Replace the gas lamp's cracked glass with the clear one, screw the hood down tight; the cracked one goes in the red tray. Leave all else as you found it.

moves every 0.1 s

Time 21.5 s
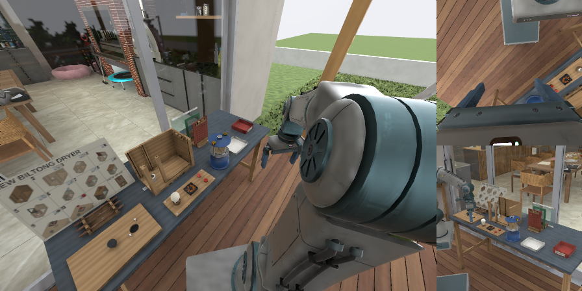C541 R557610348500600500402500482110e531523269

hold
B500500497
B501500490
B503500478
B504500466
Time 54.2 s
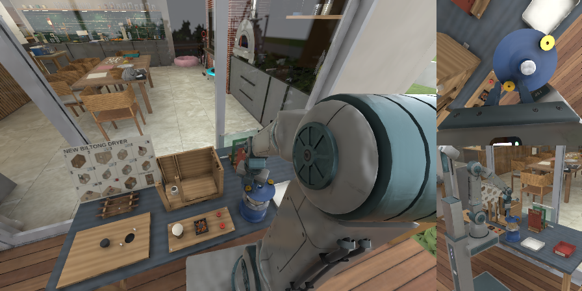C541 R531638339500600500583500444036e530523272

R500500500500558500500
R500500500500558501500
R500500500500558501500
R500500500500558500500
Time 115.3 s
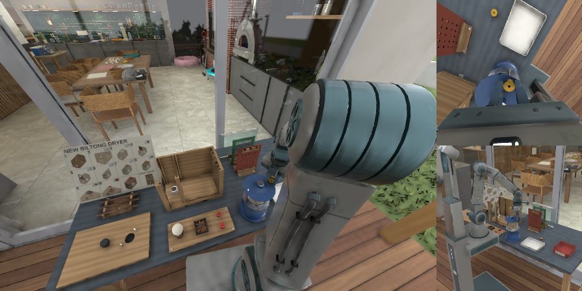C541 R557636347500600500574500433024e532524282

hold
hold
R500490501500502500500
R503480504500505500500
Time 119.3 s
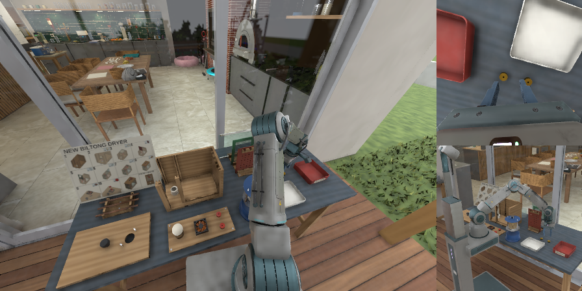C541 R597670395500600500417500444045e538566348

R469453469500537500500e461462474
R468454468499537501500e460464471
R467455468499537501500e461467468
R467455468499536500504e462469464
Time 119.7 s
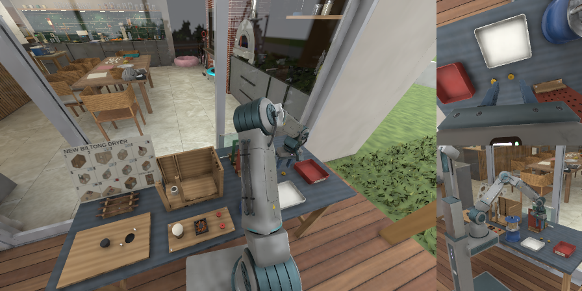C541 R584651382500600501400500493045e522551336

R467455467500536500500e463471460
R467455467500537500500e464474458
R465461465499538501500e464478455
R461468462499538501500e462482453
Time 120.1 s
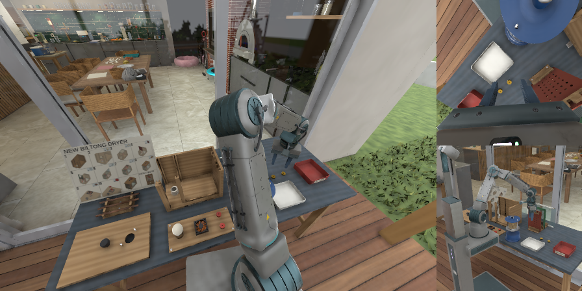C541 R571634369500600501410500544049e507540319

R458479458499538500500e458489453
R456487456499537500500e452497456
R457493458500535500500e448507461
R460495462500532500500
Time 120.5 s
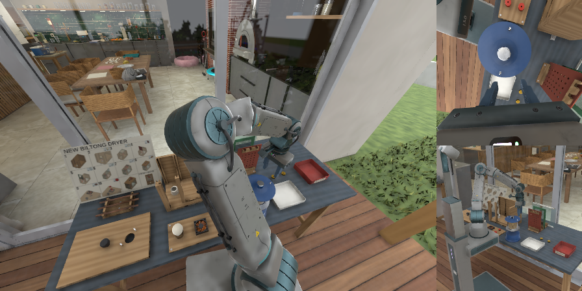C541 R553627352500600501444499583049e489538300

R470497470500524500500
R481498480499516500500
R491499491499508500500
hold
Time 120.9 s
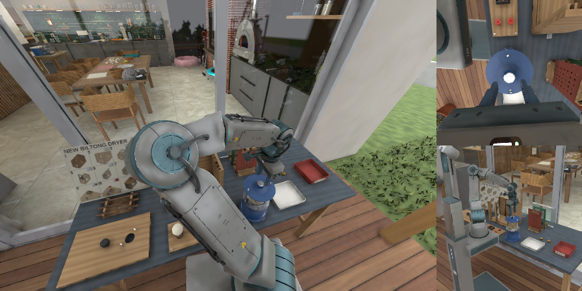C541 R544627343500600500467500595049e476543293

hold
hold
R500506500
R499512500
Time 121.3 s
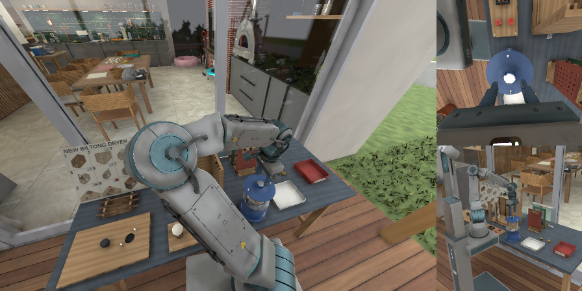C541 R544627343500600500467500595049e476543293

R499518500
R499521500
R500519500
R500514500
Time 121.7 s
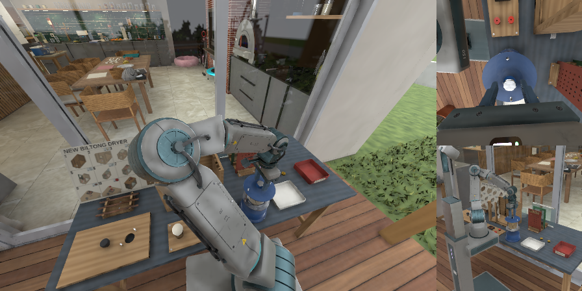C541 R544635343500600500467500594049e477544296

R500508500
hold
hold
R500499500500500500460
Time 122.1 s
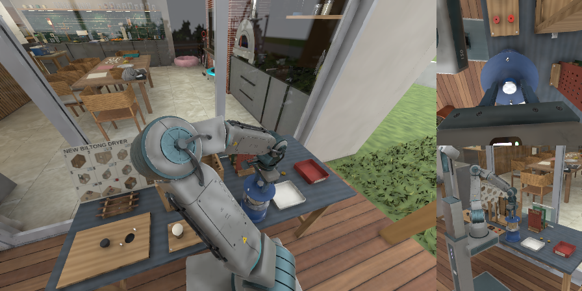C541 R543637343500600500467500594049e477544297

R500500500500500500460
R500500500500500500471
hold
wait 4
R500490500
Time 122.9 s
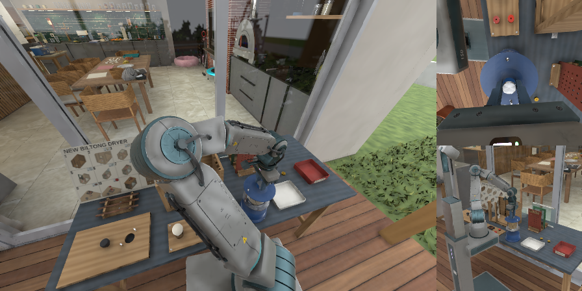C541 R543637343500600500467500594029e477544297

R502481503
R512478518
R523483535
R531490549e529501544
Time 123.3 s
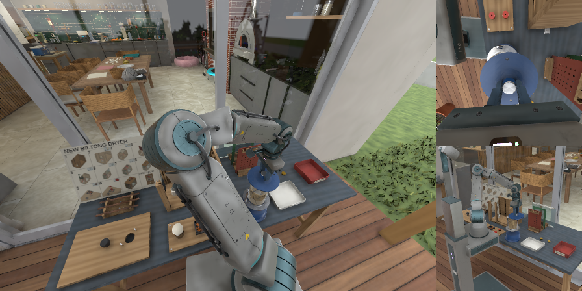C541 R549629352500600500467500594029e481542300

R534495553e530507550
R534497554e531513551
R535498554e531517549
R534498554e532520548
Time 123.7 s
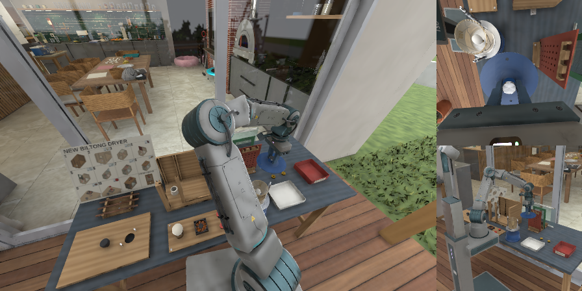C541 R563628374500600499467501595029e493547321

R534498555501499500500e534523546
R534498555e537525543
R534500554e539528540
R533506552e541531539
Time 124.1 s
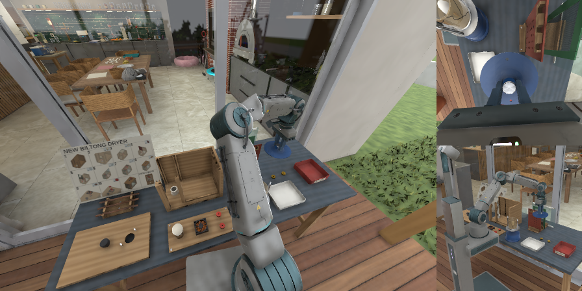C541 R577627396500600500467500594029e508557339

R531516550e541535536
R526532542e536536532
R521546534e529537527
R518554529501500500500e525539524
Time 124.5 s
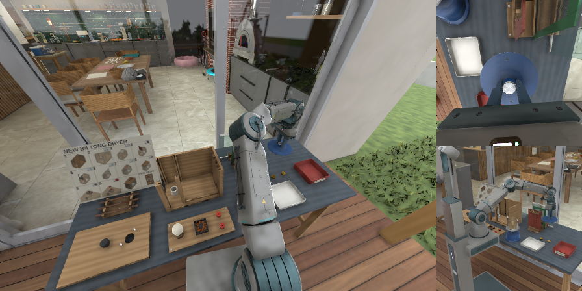C541 R588641412500600500467500594029e523572351

R516557527e524542522
R515559525
R514559523500499500500
R512559519
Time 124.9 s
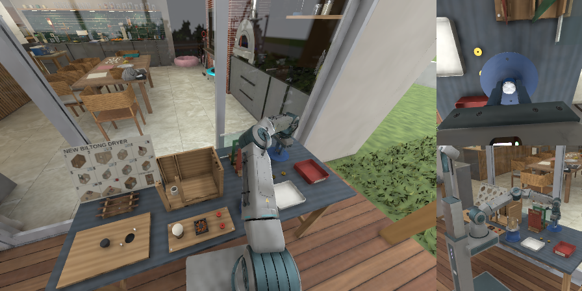C541 R594664422500600499466501594029e533589359

R510558516
R505550511501500500500e513536507
R502539506
R500526502
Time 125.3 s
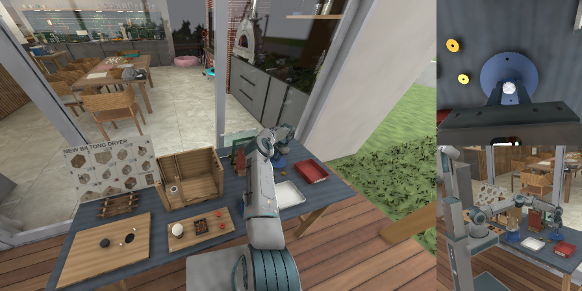C541 R596683426500600500466500594029e540603362

R500516500
hold
R500502500
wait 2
R500501500500500500521
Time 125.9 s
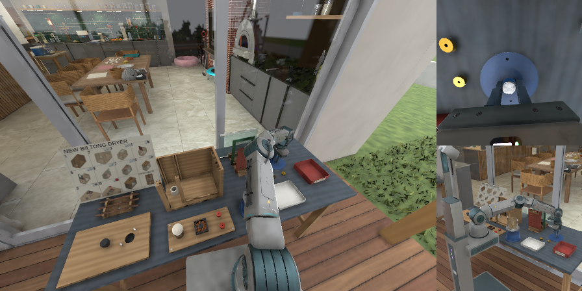C541 R597686426500600500466500594029e540605362

hold
hold
hold
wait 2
R500489500
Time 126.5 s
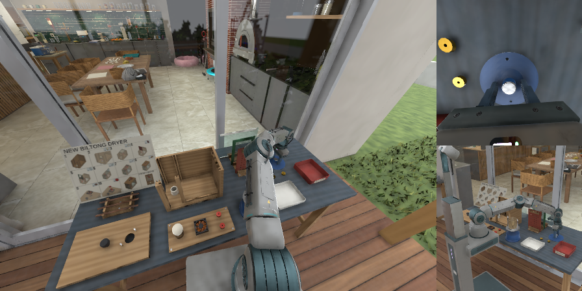C541 R597686426500600500466500594050e540605362

R499476499500500500507
R497458494
R493446488500500500510e482464494
R488438483e475458491
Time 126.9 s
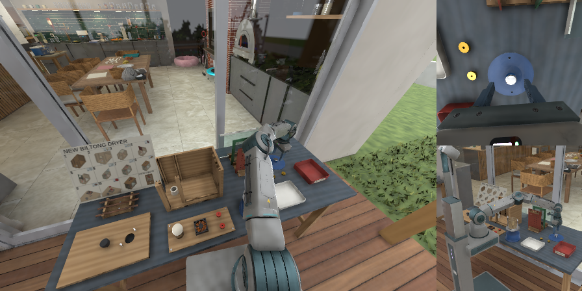C541 R595671424500600500466500594064e536595361

R485438478500500500507
R483441473
R481443468499500500507
R478445466e468457476
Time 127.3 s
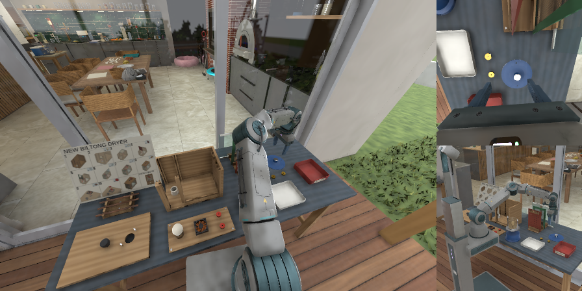C541 R589647413500600501466499594078e525576354

R476449464499500500506e467460473
R473464457e463462469
R468480449499501500504e459464465
R465493444e457467461
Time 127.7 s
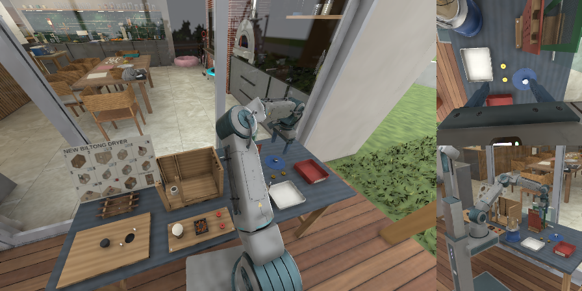C541 R577632396500600501467499594088e510560341

R463499443499500500503e459470458
R464501442e462473455
R464502442499500499504e465476452
R463502442e467478449
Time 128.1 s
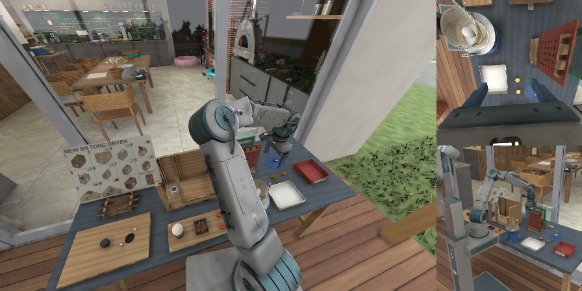C541 R563632373500600501467499594095e494548323

R463502442499501500504e469482447
R465501444e470487447
R467502448e470493449
R474501459
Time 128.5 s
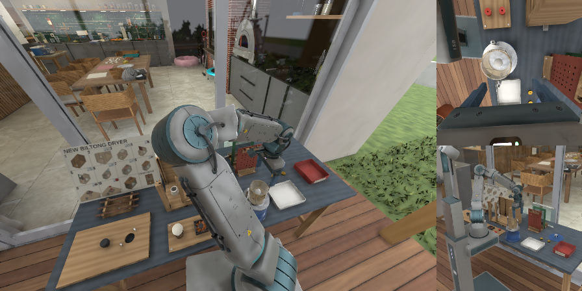C541 R548632350499600501467499595099e482542301

R483501472
R492500487
R497500496
hold
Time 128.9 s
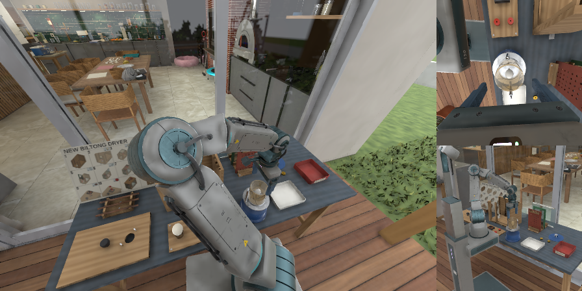C541 R543632343499600500467500595099e478542294

hold
R501509500
R501518500
R501526500500501500500
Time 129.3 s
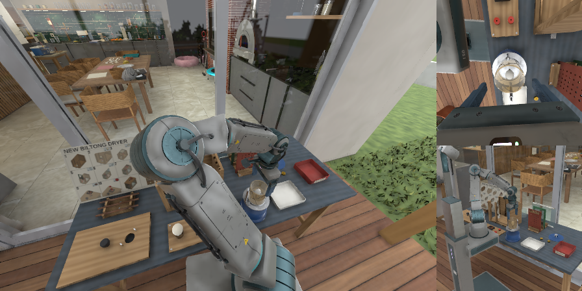C541 R544636343499600500467500595099e478542296

R500528500
R500526500
R500520500
R500511500
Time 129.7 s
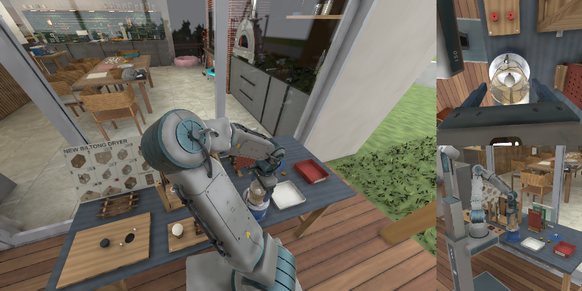C541 R543646343499600500468500595099e481543301

hold
hold
R501500500500500499494
hold
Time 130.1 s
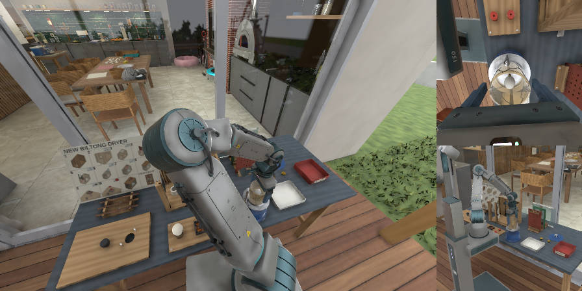C541 R543647343500600500468500595093e481543301

R500500500500500500494
hold
R500500500500500500494
hold
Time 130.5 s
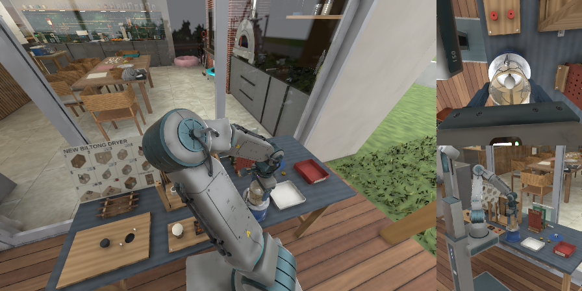C541 R543647343500600500468500595081e481543301

R500500500500500500494
hold
R500500500500500500494
hold
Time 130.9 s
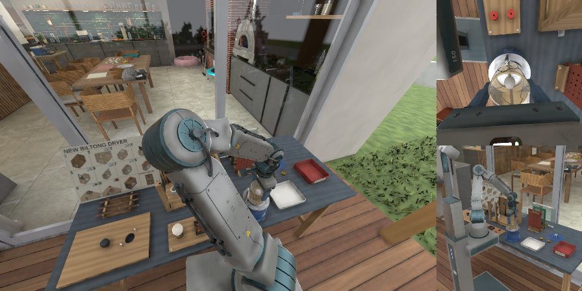C541 R543647343500600500468500595078e481543301

hold
hold
R500490500
R500479500e495498489
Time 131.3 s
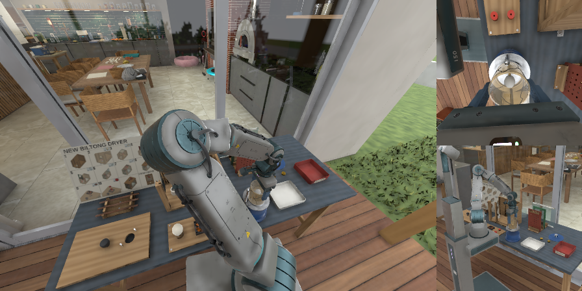C541 R543645343500600500468500595078e480543300

R500466500e492498483
R500458500e492498481
R500454501e493499481
R501455501e495499485
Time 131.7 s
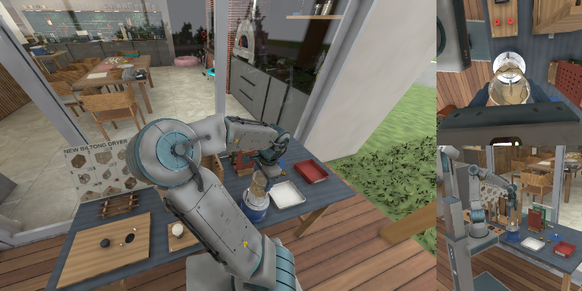C541 R543628343500600500468500595078e477542293

R509459506e504496495
R519464512e515492506
R535478521e531488522
R547491529e544488535
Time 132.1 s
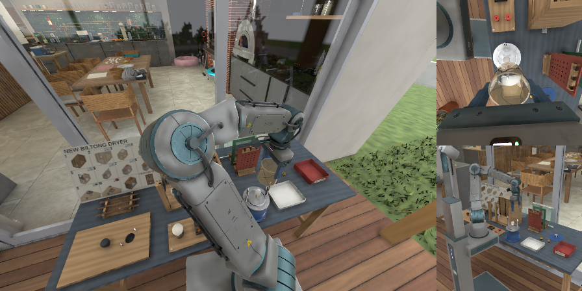C541 R553616349500600499468501595078e483539295

R555500533e550492542
R555504533e548499544
R553511532e543507548
R552519532e540515550
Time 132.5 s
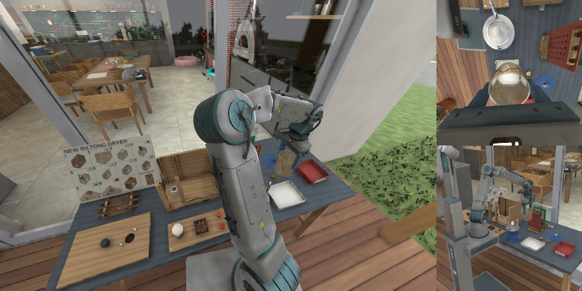C541 R575619362500600499468501595078e502538313

R551526531e539522551
R550529530e539527548
R549530530e540530545
R549530530e542533541
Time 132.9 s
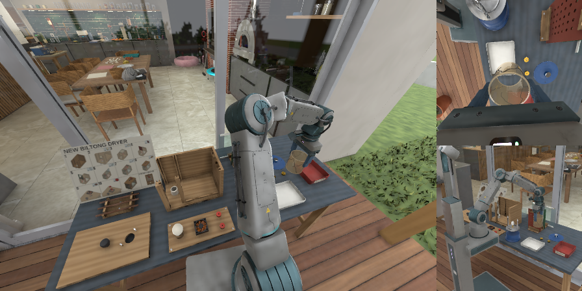C541 R596630374500600499468501595078e518549333

R549530530e543535537
R548531530e545537532
R548531530e547539528
R548531530e549541524
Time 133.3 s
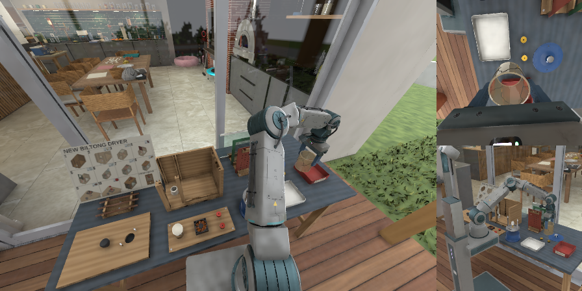C541 R616641386500600499468501595078e536563346

R548530530e551543519
R548531530501500500500e554546513
R547530528e556548507
R543528527
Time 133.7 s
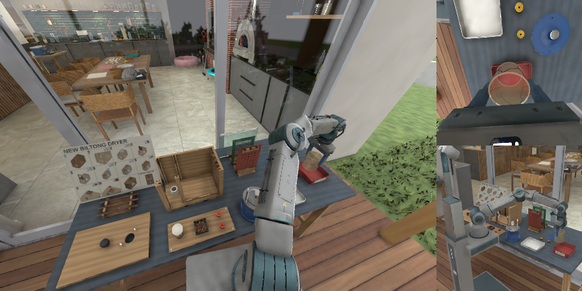C541 R635653398500600499468501595078e558582352

R532521521
R521515514
R510508508
R503503503
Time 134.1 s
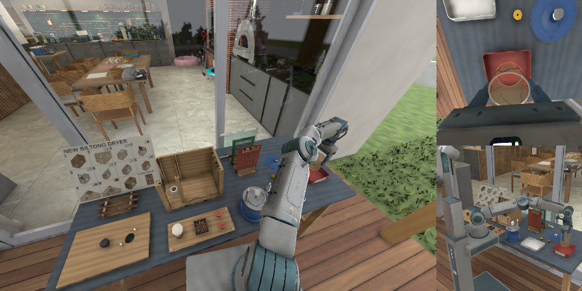C541 R643658403500600500468500595078e573594350

hold
hold
R501506500
R502514499
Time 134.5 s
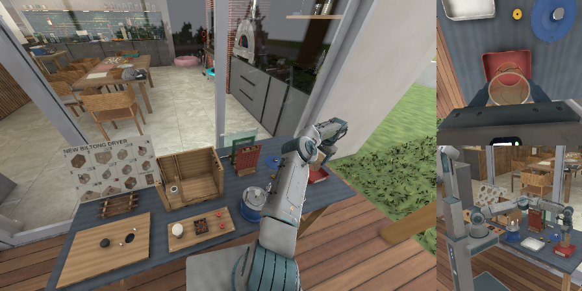C541 R643660403500600500468500595078e573594350

R503524498
R502528498
R501526499
R500521500
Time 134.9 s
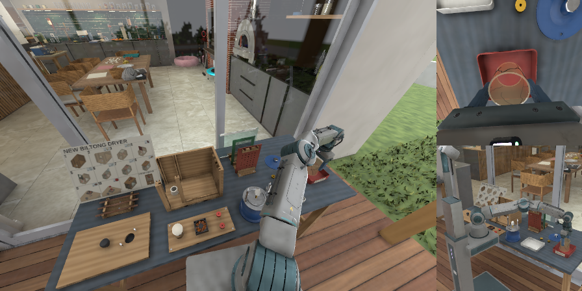C541 R644670402500600500468500595078e574599351

R500515500
R500510500
R500505500
hold
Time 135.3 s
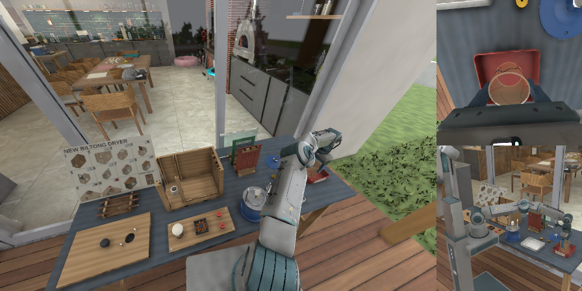C541 R644674403501600500468500595078e574601351

hold
R500502500500500501522
hold
hold
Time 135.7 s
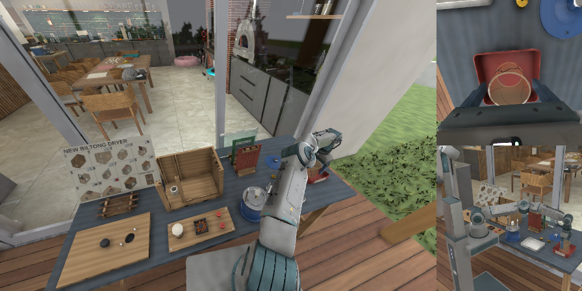C541 R644674402500600500468500595100e574602351

hold
hold
hold
R500489500
R498478500
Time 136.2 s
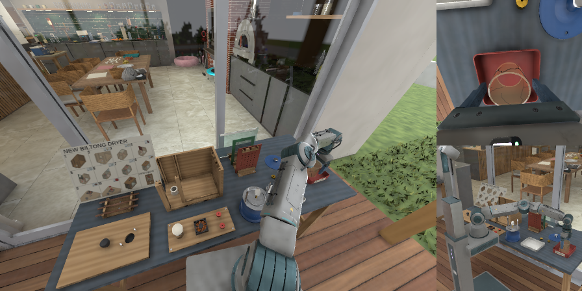C541 R644673402500600500468500595100e575601351

R488465501e484478503
R475460503e471471507
R460459506
R450463507
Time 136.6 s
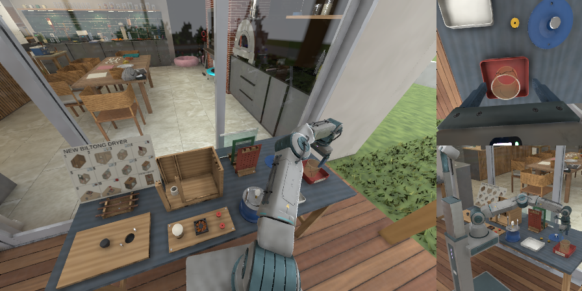C541 R635658404500600500468500595100e564590353

R444466508
R443466508
R444466508e452472497
R444466508e454476495
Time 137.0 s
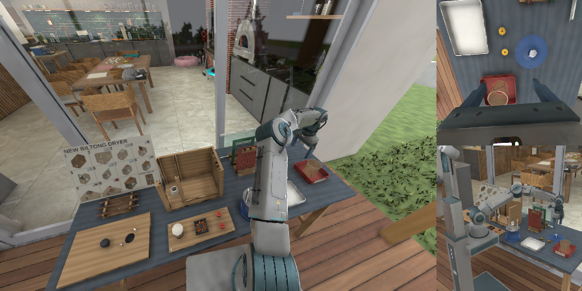C541 R612644407500600500468500595100e544576353

R443467509
R443467509
R442471508
R439476509
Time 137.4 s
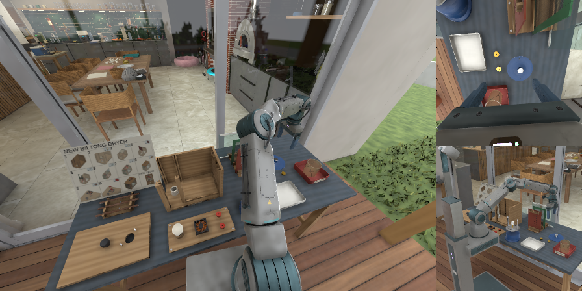C541 R589631410500600500468500595100e527567349

R437484509e459490489
R436491510500501500500e459495490
R434497510e461497489
R434498510e464497488
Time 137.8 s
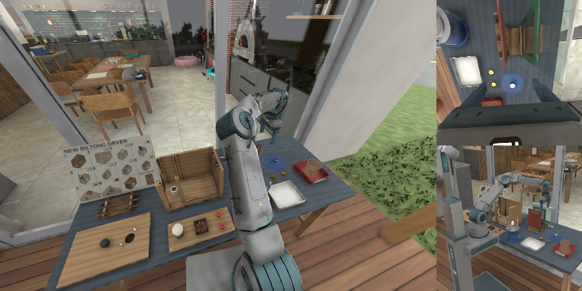C541 R563627414500600500469500595100e510563344

R435498509e466499489
R435498509e468501490
R434499509e471503490
R434499510e473506491
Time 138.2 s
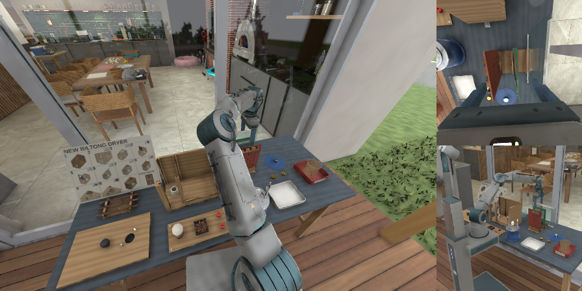C541 R536626418500600500469500595100e497564339

R434500510e475508493
R435501510e478509495
R435500509e480511496
R435500509e482513498
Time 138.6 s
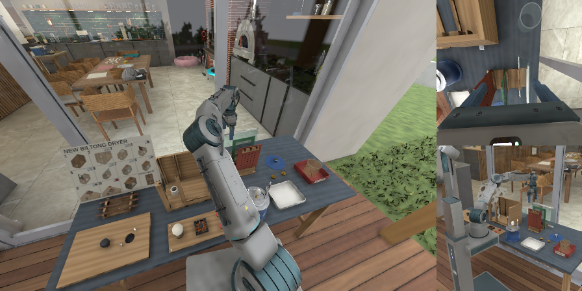C541 R509626422501600500469500595100e487567337

R434500509e484515501
R435502509e487517504
R438512509500501501500e488522506
R444525508e488527508
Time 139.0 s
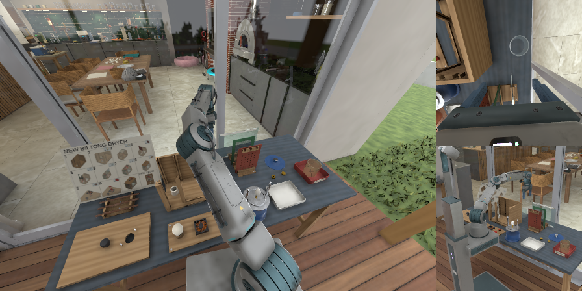C541 R483628426501600500470500595100e481575338

R456542507
R468554505
R478559503
R483556502
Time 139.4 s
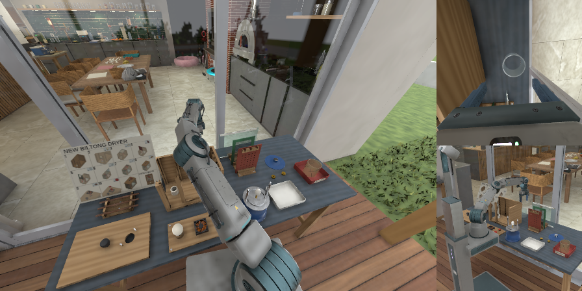C541 R468647428500600500470500595100e476587341

R488544502
R494530501
R499514501
hold
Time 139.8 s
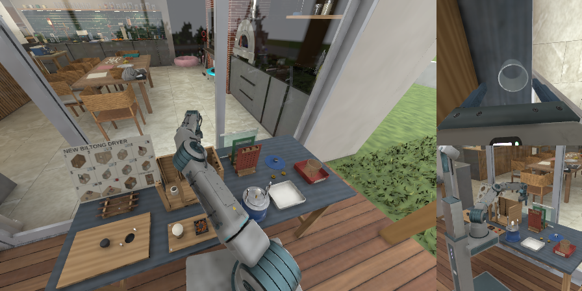C541 R465661429500600500470500595100e474593342

R500499500
hold
R500501500
R499507504
